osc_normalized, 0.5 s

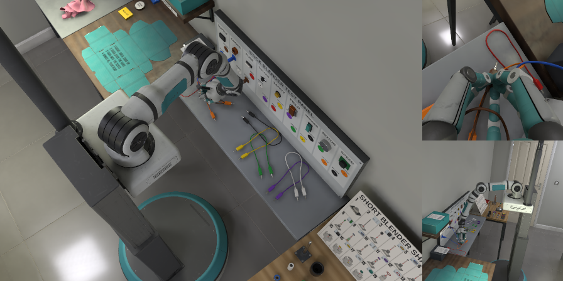R 540 266 53, -18 66 -73, 98 3 -21, 5, tips 0 -9 143, 7 -2 142, 5 7 142, -4 13 144, -12 -9 144. Base. Camera -69 -649 1692, 25 38 -89, 75 -66 -7

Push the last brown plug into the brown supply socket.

[-0.192, 0.076, -0.042, -0.003, -0.002, -0.372, 1.00, 0.000, -0.008, 0.008, 0.009, -0.007, 0.009, 0.006, 0.008, 0.009, -0.002, 0.010, 0.011, -0.011, 0.000, 0.011, 0.000, 0.000, 0.000]
